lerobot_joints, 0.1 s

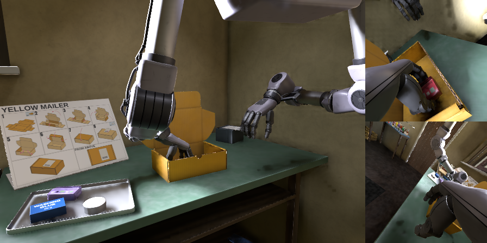R joints -11 13 104 -123 101 83, 261 -122 907, -4 13 -99, -26 96 14, 62, tips 15 8 124, 24 85 125, 5 85 125, -14 85 121, -36 86 110. L joints -8 13 83 -128 73 89, 331 159 792, -1 0 -100, -20 98 0, 47, tips 15 -15 124, 23 -77 125, 5 -77 125, -13 -75 122, -33 -73 110. Torso joints 571. Base. Camera -480 366 1109, 95 -26 -17, -27 -96 -3
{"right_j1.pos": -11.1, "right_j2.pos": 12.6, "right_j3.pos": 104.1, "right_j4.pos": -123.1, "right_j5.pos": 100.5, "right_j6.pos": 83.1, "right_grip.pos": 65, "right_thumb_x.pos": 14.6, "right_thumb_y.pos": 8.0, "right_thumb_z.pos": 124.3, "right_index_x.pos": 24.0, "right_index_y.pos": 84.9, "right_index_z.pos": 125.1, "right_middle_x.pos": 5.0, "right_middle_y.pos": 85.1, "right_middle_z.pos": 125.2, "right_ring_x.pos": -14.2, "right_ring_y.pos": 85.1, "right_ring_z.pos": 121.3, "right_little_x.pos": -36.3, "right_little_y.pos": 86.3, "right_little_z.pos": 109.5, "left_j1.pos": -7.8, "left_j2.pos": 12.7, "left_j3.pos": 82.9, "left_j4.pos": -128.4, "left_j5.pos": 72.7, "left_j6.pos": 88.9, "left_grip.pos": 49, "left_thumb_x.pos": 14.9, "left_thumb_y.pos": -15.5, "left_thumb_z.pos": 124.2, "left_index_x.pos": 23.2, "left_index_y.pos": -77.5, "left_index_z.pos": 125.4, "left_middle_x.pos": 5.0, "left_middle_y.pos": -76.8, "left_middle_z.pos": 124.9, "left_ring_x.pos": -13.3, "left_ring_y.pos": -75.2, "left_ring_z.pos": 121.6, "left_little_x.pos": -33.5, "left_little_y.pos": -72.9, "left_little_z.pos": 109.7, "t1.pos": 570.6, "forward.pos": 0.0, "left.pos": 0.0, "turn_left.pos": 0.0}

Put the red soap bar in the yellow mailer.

{"right_j1.pos": -11.2, "right_j2.pos": 12.6, "right_j3.pos": 104.1, "right_j4.pos": -123.1, "right_j5.pos": 100.5, "right_j6.pos": 83.1, "right_grip.pos": 65, "right_thumb_x.pos": 14.6, "right_thumb_y.pos": 7.8, "right_thumb_z.pos": 124.3, "right_index_x.pos": 24.3, "right_index_y.pos": 85.1, "right_index_z.pos": 125.1, "right_middle_x.pos": 5.0, "right_middle_y.pos": 85.3, "right_middle_z.pos": 125.3, "right_ring_x.pos": -14.5, "right_ring_y.pos": 84.7, "right_ring_z.pos": 121.3, "right_little_x.pos": -36.6, "right_little_y.pos": 86.2, "right_little_z.pos": 109.5, "left_j1.pos": -7.8, "left_j2.pos": 12.7, "left_j3.pos": 82.4, "left_j4.pos": -128.3, "left_j5.pos": 72.3, "left_j6.pos": 88.5, "left_grip.pos": 33, "left_thumb_x.pos": 15.1, "left_thumb_y.pos": -28.2, "left_thumb_z.pos": 122.5, "left_index_x.pos": 22.3, "left_index_y.pos": -70.7, "left_index_z.pos": 124.6, "left_middle_x.pos": 5.0, "left_middle_y.pos": -73.5, "left_middle_z.pos": 124.2, "left_ring_x.pos": -13.5, "left_ring_y.pos": -73.1, "left_ring_z.pos": 121.7, "left_little_x.pos": -33.8, "left_little_y.pos": -72.4, "left_little_z.pos": 109.7, "t1.pos": 570.7, "forward.pos": 0.2, "left.pos": 0.1, "turn_left.pos": 0.0}
